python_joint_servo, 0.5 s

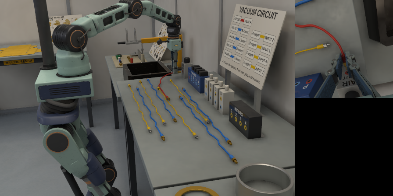R joints -36 71 5 41 -5 68 40, 574 424 49, 1 0 -100, 0 100 0, 10. Torso joints 392. Base. Camera 92 -1393 564, 16 93 -34, 98 -19 -5
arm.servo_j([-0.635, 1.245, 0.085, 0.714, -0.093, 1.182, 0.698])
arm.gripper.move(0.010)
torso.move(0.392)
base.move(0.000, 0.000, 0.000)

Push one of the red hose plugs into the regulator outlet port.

arm.servo_j([-0.607, 1.292, 0.097, 0.621, -0.079, 1.207, 0.667])
arm.gripper.move(0.000)
